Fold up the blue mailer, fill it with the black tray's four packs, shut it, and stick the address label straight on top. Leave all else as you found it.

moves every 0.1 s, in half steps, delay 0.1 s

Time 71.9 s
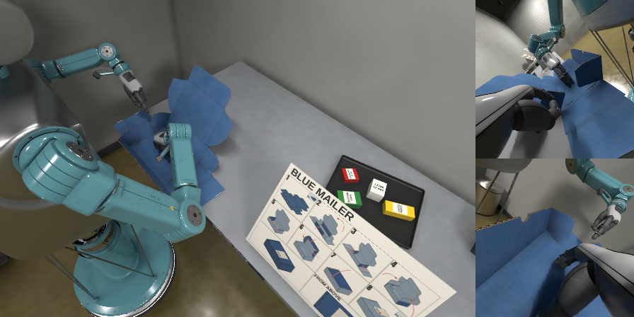C552 R433707417499600502433498574096t516490623i522606624m504608625e464667330 L401693471516598487425520563000t533430605i527390622m505462572e313656468

Rt500502500 Lt486558505m499437533
Rt500502500m498499502 Lt490534496
Lm500479500
hold
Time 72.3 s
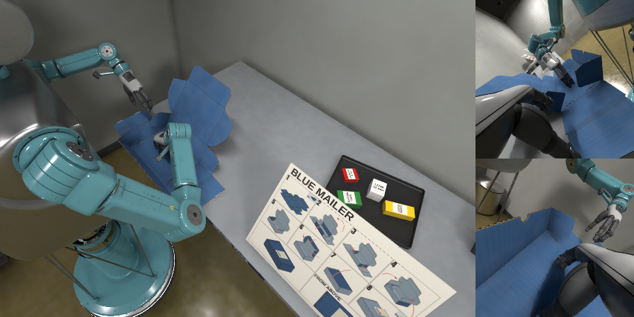C552 R433707417499600502433498574096t516490623i522606624m504607625e464667330 L401693471516598487425520563092t517505625i522394624m504401626e314656468

Rt500503501m498499501
hold
hold
hold
hold
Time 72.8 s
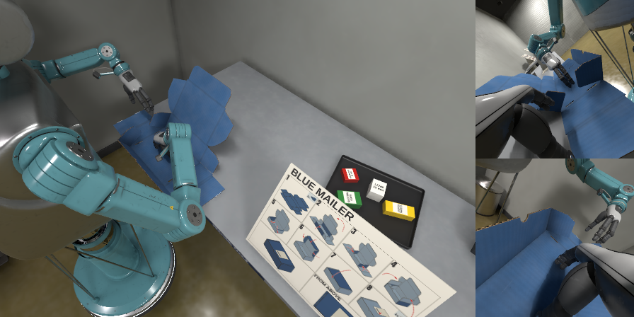C552 R433707417499600502433498574096t516490623i522606624m504607625e464667330 L401693471516598487425520563096t515512623i521394624m504394625e314656468

hold
Rt500503500
hold
hold
Rt500502500
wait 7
Rm498498502
hold
hold
hold
Rm498499501
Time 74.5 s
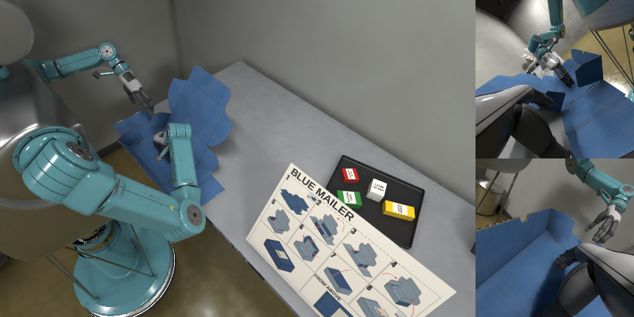C552 R433707417499600503433497574096t516490622i522606624m504606626e464667330 L401693471516598487425520563096t515512623i521394624m504394625e314656468

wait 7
L501468490514502494500t500490501i500509501m500506500
L502434477528504487500t500484501i500515501m500512500
L507426466536506484500t500485501i500514501m500512500
Rm498499501 L515442462536506484500t500487500i500512500m500512500
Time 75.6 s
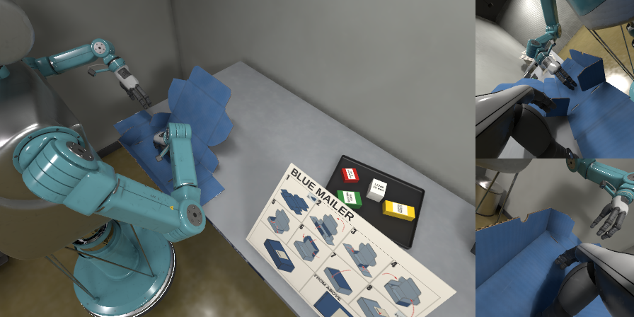C552 R433707417499600503433497574096t515490622i522606624m504606625e464667330 L402684468521598500428516567081t515500624i521406625m504402625e310653469

Rm498499500 L532472453535506483500t500487500i500512500m500512500
L545498444533506484500t500486500i500511500m500512500
L555514439533506484500t500489500i500511500m500512500
L555520445535504483500t500497500i500505500m500511500
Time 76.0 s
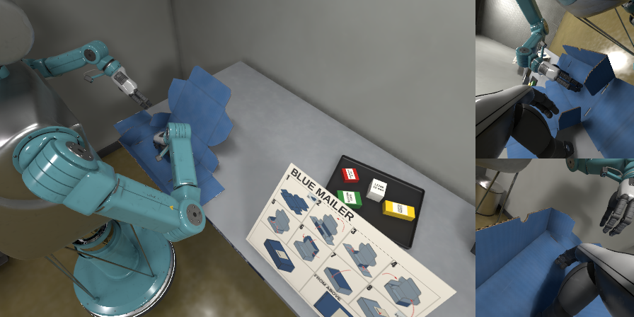C552 R433707417499600502433498574096t515490622i522606624m504607625e464667330 L409679458533592523432506573051t515485624i521420626m504417625e310654468

L543532461529504483500t500498500i500504500m500505500
L532544480520502483500t500501500m500499500
Rm498499502 L522554496515500484500t500495499i500505499m500500499
L517554502512500487500t500499500i500501500m500502500e484522461
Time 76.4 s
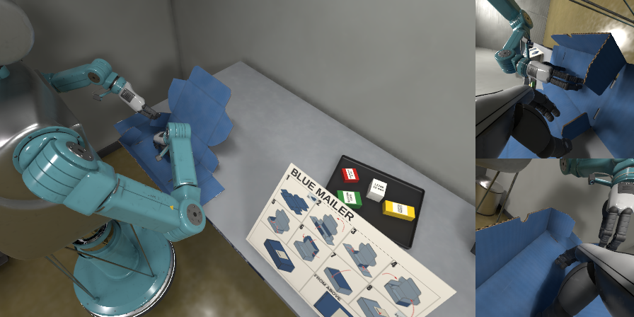C552 R433707417499600502433498574096t515490622i522606624m504607624e464667331 L419686452544581539433500575043t515482624i521425626m504423625e316663461

L507536504508500491500t500497500i500502500m500502500e490514475
Rm498499502 L503514503t500492499i500504499m500503500
Rt501502501 Lt500501500i500499500m500501500
Lt500499500i500502500m500502500
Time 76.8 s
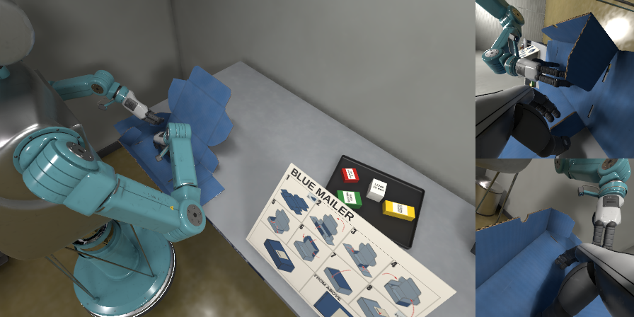C552 R433707417499600502433497574096t515490622i522606624m504606625e464667330 L420692452548577543433500575034t515477624i521430625m504426625e313666456

Lt500498501i500503501m500504501
Lt500497500m500504500
Lt500496500i500505500m500505500
Lt500496500i500506500m500505500
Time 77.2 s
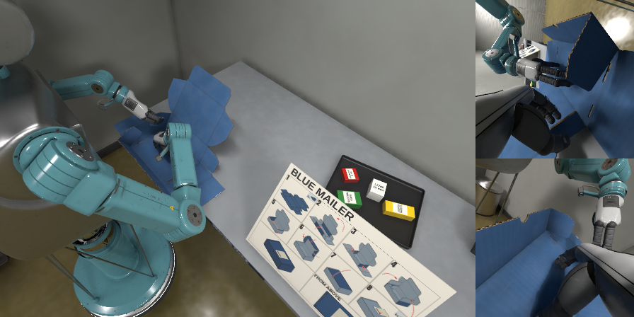C552 R433707417499600503433497574096t516490623i522606624m504606626e464667330 L420692452548577543433500575029t515475624i521432626m504429625e313666456

Rm498499500 Li500506500m500505500
Lt500496500i500506500m500505500
Lt500496500i500506500m500505500
Lt500496500i500506500m500505500
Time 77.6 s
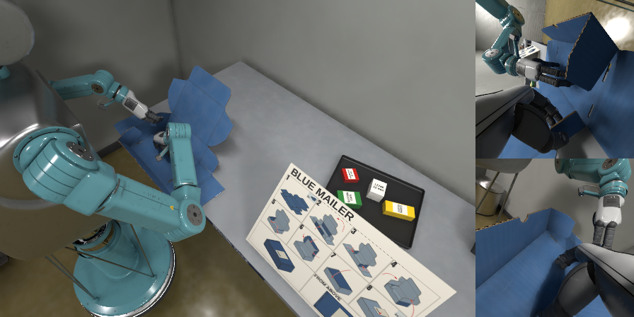C552 R433707417499600502433498574096t516490623i522606624m504606625e464667331 L420692452548577543433500575019t515471624i521439626m504436625e313666456

Lt500496500i500506500m500505500
Lt500496500i500506500m500505500
Lt500496500i500506500m500505500
Lt499496500m500505500
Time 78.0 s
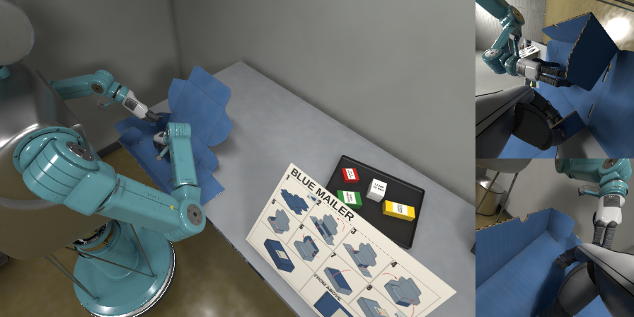C552 R433707417499600502433498574096t516490623i522606624m504606625e464667331 L420692452548577543433500575007t516466624i521446626m504442625e313666456

Rm499499502 Lt499496500m500505500
L499504499501500499500t500495500m500505500
L489512482509500490500t501496499i499506498m500501499
Rt500502500 L477524466520500478500t501490496i499511496m500501498
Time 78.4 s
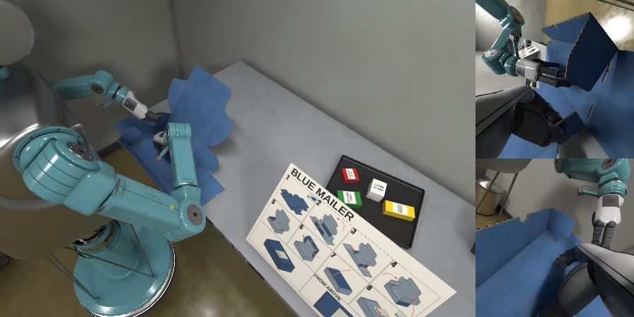C552 R433707417499600502433498574096t516490623i522606624m504606625e464667331 L420692452549575544433500574001t515464625i521448626m504447626e313666456

Rm498500501 L471534460524500473500t502483493i498514494m500503497
L473538465525500472500t503482493
L482536475521500476500t503482493i499514494m500504499
L491532486516500482500i501515494
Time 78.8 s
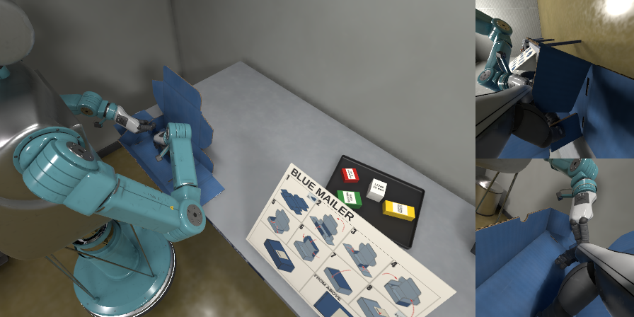C552 R433707417499600502433497574096t516491622i522606624m504607625e464667330 L415698445561556555433500574000t514462624i518449625m504448624e301667443

L501528499505500494500m500503499
L508532510495502509500t503484494
L512538516489502515500
L514544521489500515500
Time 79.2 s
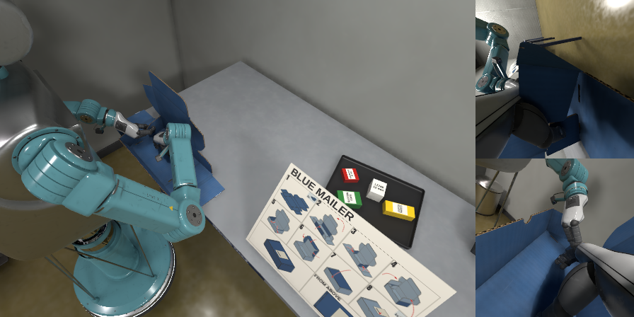C552 R433707417499600502433498574096t515491622i522606624m504607625e464667330 L415701444563554555434501575000t514463624i522451625m504450623e299668439

L515546522491500513500
Rm499499501 L515544522492500512500
L511538518496500507500
hold
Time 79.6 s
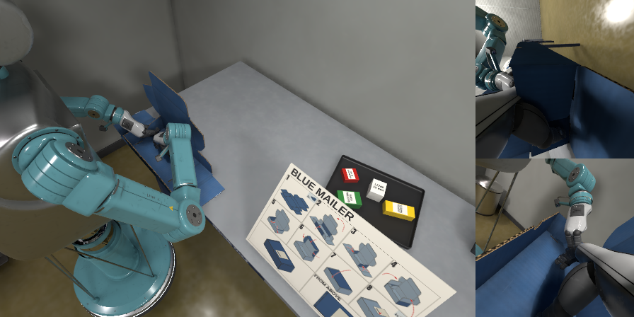C552 R433707417499600502433498574096t515491622i522606624m504607625e464667330 L418705446557565551433501574000t514464624i522452625m504450623e304668445

hold
hold
Rt501502500
hold
hold
Rm499498501
Rt502502501
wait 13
Rm500498502
hold
hold
hold
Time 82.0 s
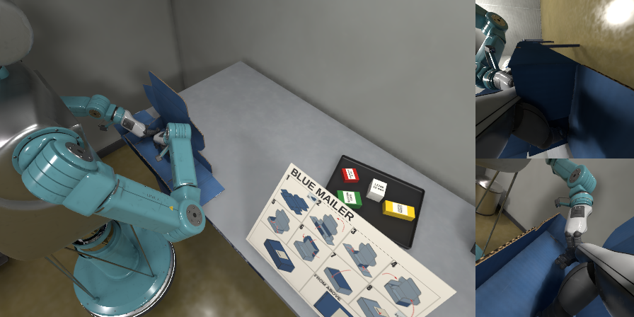C552 R433707417499600503433497574096t516491623i522606624m504606626e464667331 L418706446556565550433501574000t514464624i522452625m504451623e305668446

Rm499498501
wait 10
Rm499498500
hold
hold
hold
hold
Rm499497502
hold
hold
hold
hold
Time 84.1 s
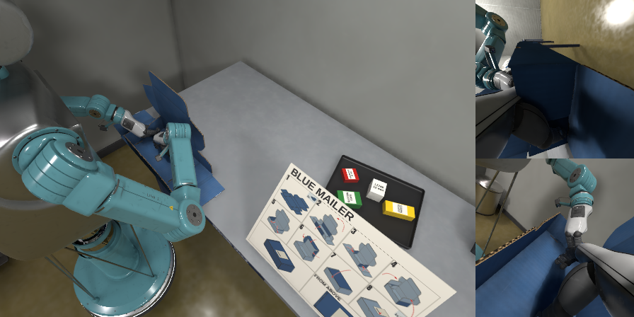C552 R433707417499600502433498574096t516491623i522606624m504606625e464667331 L418706446556565550433501574000t514464624i522452625m504451623e305668446

hold
hold
hold
hold
hold
hold
hold
Rm499497502
hold
hold
hold
hold
hold
Rt501502500
hold
hold
hold
hold
hold
hold
hold
hold
Rm499497501
hold
hold
hold
hold
hold
hold
hold
Rm499497501
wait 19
Rm499496502
hold
hold
hold
hold
L503522508507502495500
L505520510510502492500
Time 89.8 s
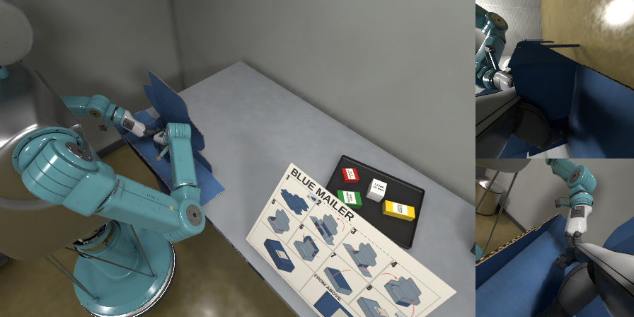C552 R433707417499600503433497574096t516491622i522606624m504606625e464667330 L418706446556565550433501574000t514464624i522452625m504451623e305668446

L506520511512500489500
L506520511514500488500
Rt500501500 L506520511
Rm500497501
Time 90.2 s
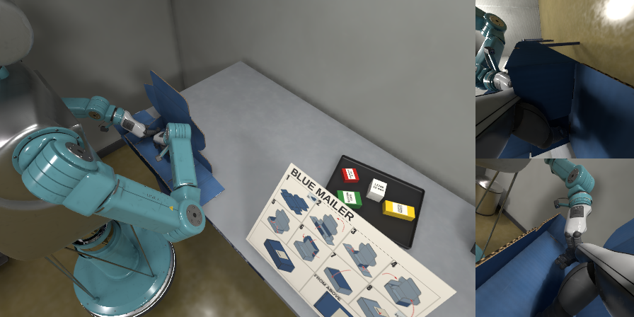C552 R433707417499600503433497574096t516491622i522606624m504606625e464667330 L418705446558562553433500574000t516464624i522451625m504451623e305669444

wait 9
Rt501501500
hold
hold
hold
hold
Rm499496502
hold
hold
hold
hold
Rm499497501
hold
hold
hold
hold
hold
L505522512
L506524514t501484495i498511496
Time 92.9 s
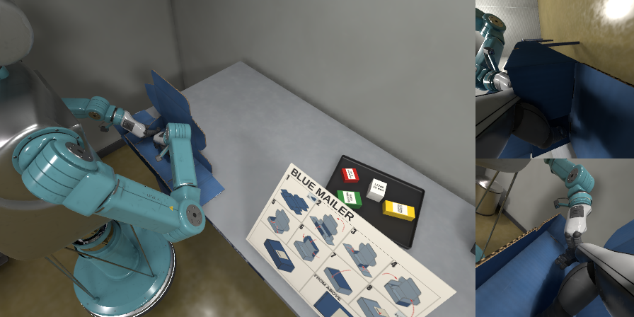C552 R433707417499600503433497574096t516491622i522606624m504606625e464667330 L419705446558562553433500574000t516464624i522451625m504451623e305669444

Lt501486496i498509496m500499500
L506524514t500487496
L506524514t500488497i497508497m500499501
L506524514t500488497i498506498m500499501
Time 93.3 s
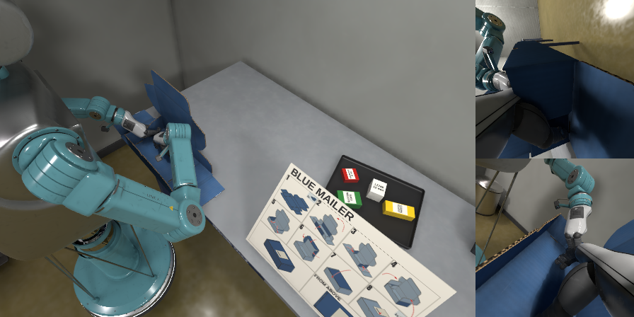C552 R433707417499600503433497574096t516491622i522606624m504606625e464667330 L419705447558562553433500574000t516465624i522452625m504450623e305669444

Lt500489497
hold
Lm500499500
Lt500490497
hold
Li500506498
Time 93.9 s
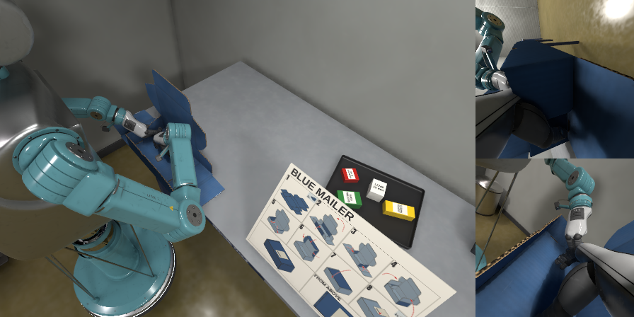C552 R433707417499600503433497574096t516491622i522606624m504606625e464667331 L419706447558561553433500574000t516465625i521451625m504448624e306669445

hold
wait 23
R509496481494502497500t500515504i499489502m500493501 Lt500486495i498509496m500501499
R518476462496504499500t499519503i499483502m500488500 Lt501481493i498512494m500503498
R531474436499508501500i500484501 Lt501481493i498513494m500503499
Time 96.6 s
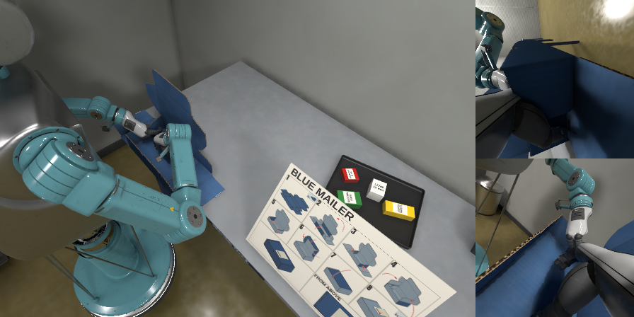C552 R434706414500600501434499575089t516498624i521600625m504602626e465667329 L420706447559561553433500574000t516464624i522451625m504449623e306669445

R538486416501512501500i500488500m500490500
R543494404503512503500t500498499i500496500m500488500 Li495512495
R545496403503512503500t500498499i500496500m500494500
R545496403502512504500t500500499m500495500
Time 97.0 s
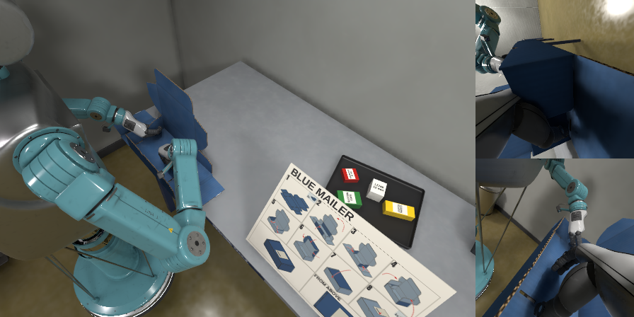C552 R442702396498600504440496580064t515508625i521586625m504588626e468661310 L420705448560560553433501574000t518464624i525452625m504451623e305669444

R545496403502510504500t500503500i500497500m500499500
R545496403503510503500t500511500i500492500m500495500
R545498403503512503500t500501500i500501500m500498500
R545498403503512503500i500502500
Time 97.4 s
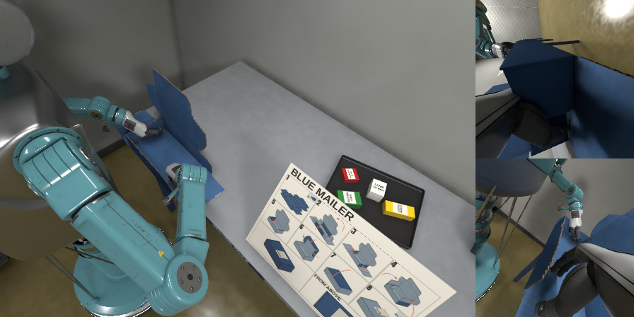C552 R451701375497600506447493584054t515513624i521580625m504584626e470645286 L420705447559561553433500574000t517464624i523451625m504451623e306669445

R539498406503510503500
R509500419503508503500
R471506439501506501500
R440510483499502501500
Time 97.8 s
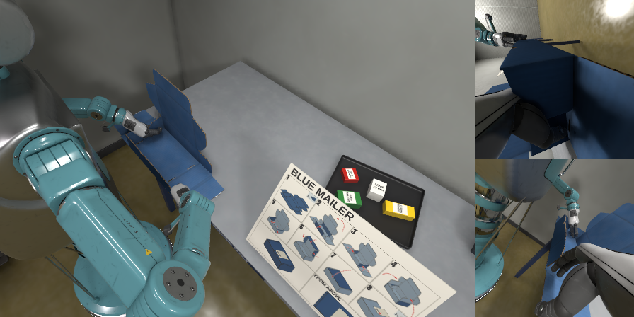C552 R455701357495599509453490588059t515510624i521584625m504584626e472618274 L420705447559561553433500574000t517464624i523451625m504451623e306669445

R433508526
R462506552
R500506557
R530508559
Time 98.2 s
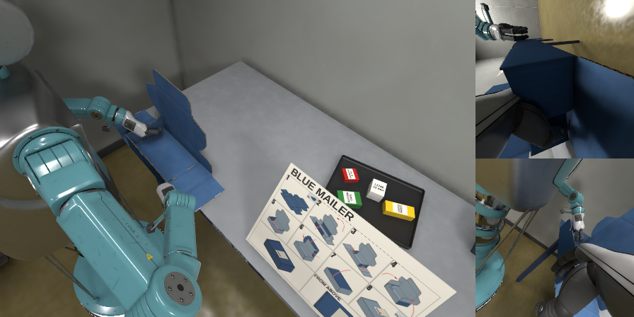C552 R445702362495599509454490588059t515510624i521584625m504584626e470624274 L420705447559561553433500574000t517464624i523451625m504451623e306669445

R540508566
R529508575
R507508579
R481506577
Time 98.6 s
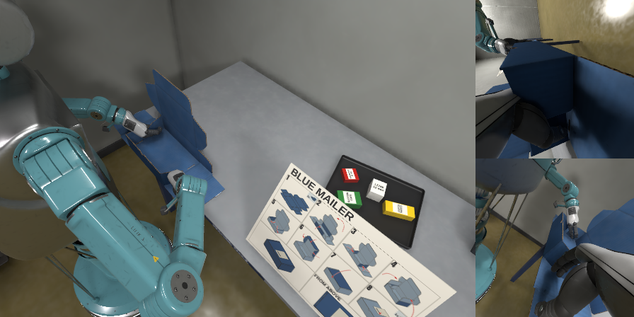C552 R451704376495599509453490588059t515510624i521584625m504583626e469640281 L420705447559561553433500574000t517464624i523451625m504451623e306669445

R461506570m500502499
R442504553
R432502533m500501500
R453500517
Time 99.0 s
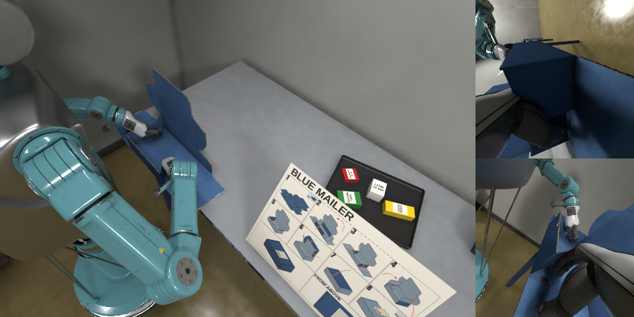C552 R442705388495599509453490588059t515510624i521584626m504585625e466655293 L420705447559561553433500574000t517464624i523451625m504451623e306669445

R482500505
Rm500499500
R507500498
R539496484
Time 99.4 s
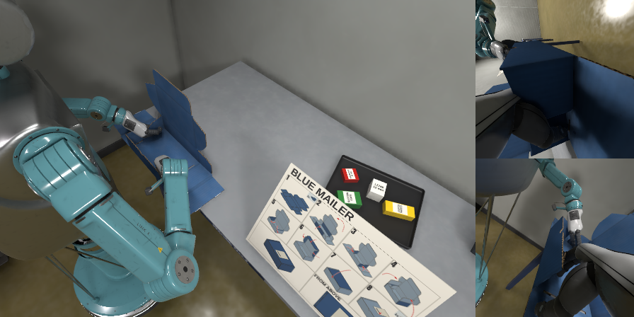C552 R438705389495599509454490588059t515510624i521584625m504584625e463659295 L420705447559561553433500574000t517464624i523451625m504451623e306669445

R572492465i501501500
R584490446501500499500
R580490438
R589492459504502493500i499500500
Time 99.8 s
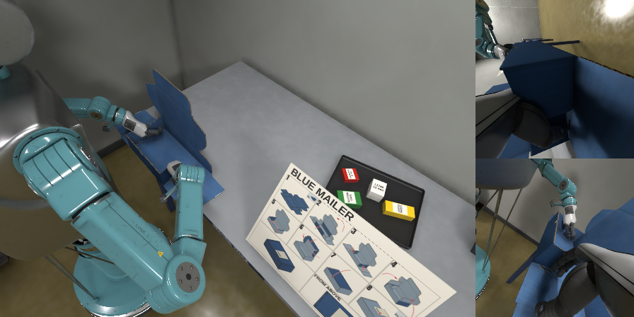C552 R452703381496599509453490588059t515510624i522585625m504584625e468649288 L420705447559561553433500574000t517464624i523451625m504451623e306669445

R604494489506502487500
R612494507506502484500
R611494514506502484500
R601500529506502487500
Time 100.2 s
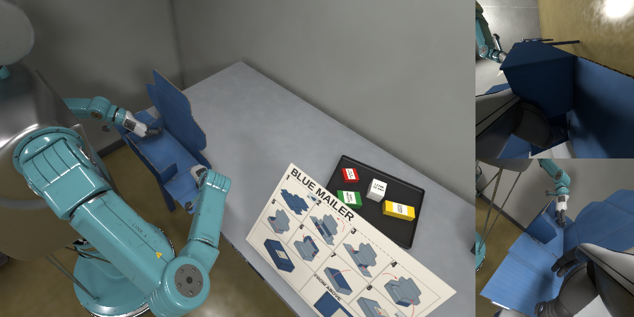C552 R474701378504599514454490588059t515510624i521585625m504584625e472639283 L420705447559561553433500574000t517464624i523451625m504451623e306669445

R580506551504502493500
R536510573501500496500
R490510580
R460508550
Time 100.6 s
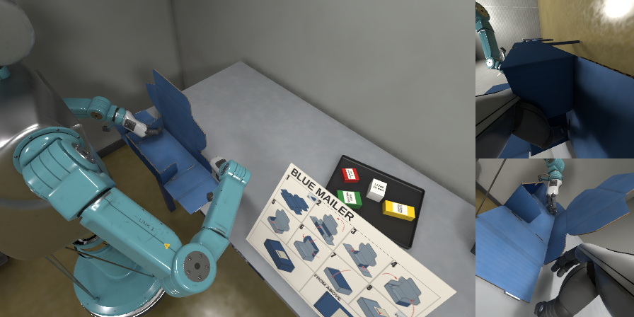C552 R486702390509598517453489588059t515510624i521584625m504584625e474646293 L420705447559561553433500574000t517464624i523451625m504451623e306669445

R445504513
R434504481i501500500
R425506470
R419506486i501500500
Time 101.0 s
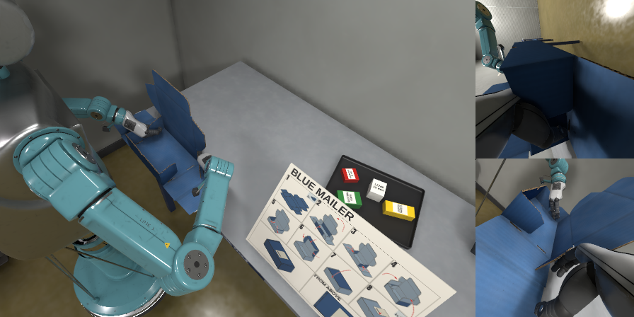C552 R474703391510598516454490588059t515510624i521584625m504584625e472649295 L420705447559561553433500574000t517463624i523451625m504450623e306669445

R420506511
R428506540
R441506560
R466504577m500501500
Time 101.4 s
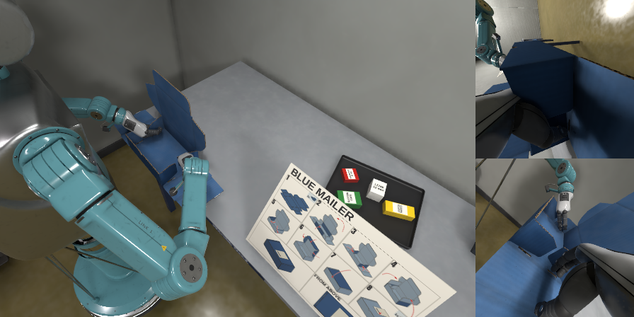C552 R458704394510598516454490588059t515510624i521584625m504583625e468653294 L420705447559561553433500574000t517463624i523451625m504450623e306669445

R488502578
R500502554
hold
Rm500502500
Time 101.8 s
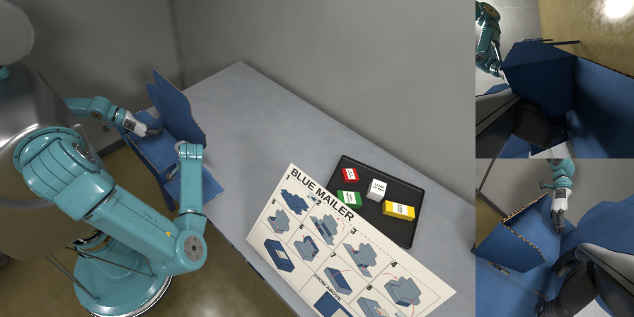C552 R455705407510598516453490588059t515510624i521584625m504583625e467662308 L420705447559561553433500574000t517464624i523451625m504450623e306669445

R503500497
R506498473
R509494446
R518494435
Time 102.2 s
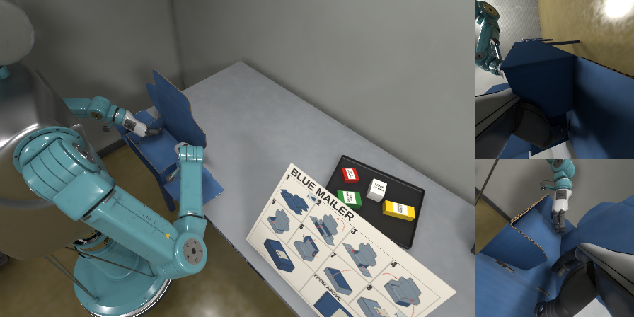C552 R456704403510598517453490588060t515510624i521584625m504585625e467661306 L420705447559561553433500574000t517464624i523451625m504450623e306669445

R531494439
R547494442m500499500e510452444
R551494449
R535496470
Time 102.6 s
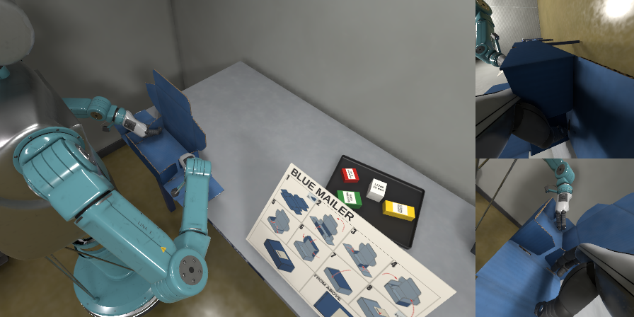C552 R463702390510598517453490588060t515510624i521584625m504585625e469652292 L420705447559561553433500574000t517464624i523451625m504450623e306669445

R515498492
hold
hold
hold
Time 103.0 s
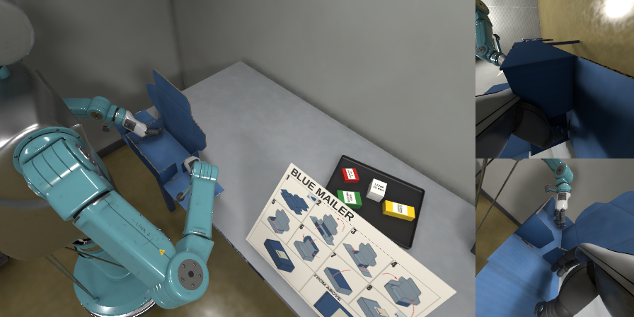C552 R466702387510598517453490588059t515510624i521584625m504584625e470648289 L420705447559561553433500574000t517464624i523451625m504450623e306669445

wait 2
R500504503
hold
R500502503
hold
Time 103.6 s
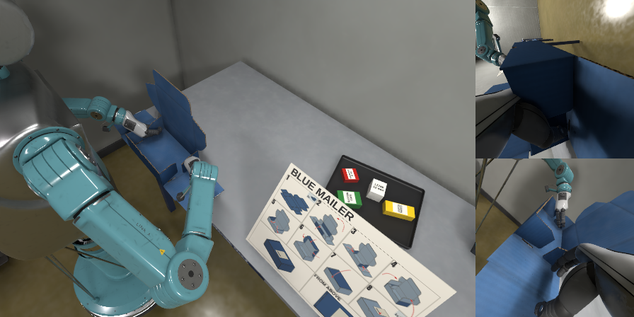C552 R466702388510598516453490588059t515510624i521584625m504584625e470648289 L420705447559561553433500574000t517464624i523451625m504450623e306669445

hold
Re492510500
Re475530501
R501502501e459546504
Re451554507
